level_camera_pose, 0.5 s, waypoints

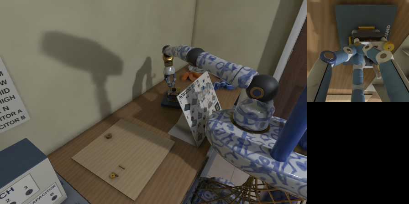R 124 562 1137, 12 99 -8, 70 -14 -70, 0, tips 0 -9 148, 7 0 147, -5 3 147. Base. Camera 681, 0 53 85, 100 0 0
R531640534512599492570486430000t500500500i500500500m500500500 B500500500

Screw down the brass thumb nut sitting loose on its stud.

R531640534512599492599489513000t500509496i490498495m507496496
